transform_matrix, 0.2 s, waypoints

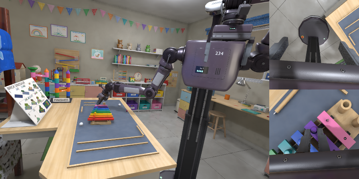R 66 -818 87, 0 -55 -84, -100 0 0, 14. L 375 27 522, 0 0 -100, 0 -100 0, 110. Base. Camera 974 -55 484, -89 -41 -20, -43 90 10
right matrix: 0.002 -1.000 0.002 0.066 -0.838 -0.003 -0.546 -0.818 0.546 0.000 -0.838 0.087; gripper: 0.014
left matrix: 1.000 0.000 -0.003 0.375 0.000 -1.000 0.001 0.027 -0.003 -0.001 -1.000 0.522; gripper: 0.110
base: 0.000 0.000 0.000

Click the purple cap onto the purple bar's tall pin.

right matrix: 0.001 -1.000 0.002 0.066 -0.839 -0.002 -0.545 -0.818 0.545 -0.001 -0.839 0.080; gripper: 0.000
left matrix: 1.000 0.000 -0.003 0.374 0.000 -1.000 0.002 0.026 -0.003 -0.002 -1.000 0.522
